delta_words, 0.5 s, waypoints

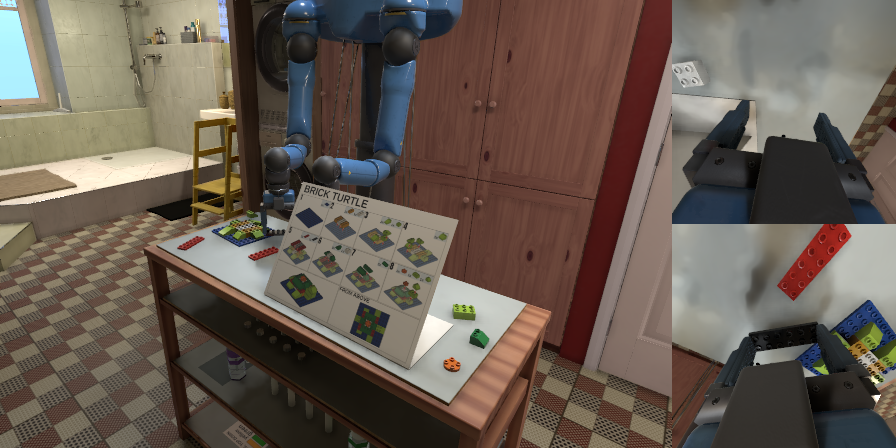R -176 494 1228, 0 100 0, -100 0 -10, 89. L -26 490 1089, 0 100 0, 71 0 70, 94. Base. Camera 554, 0 36 93, 100 0 0

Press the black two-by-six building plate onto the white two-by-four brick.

R left 100 up 13 away 59 ccw 29 close 12 L right 0 tipaway 0 B500500500
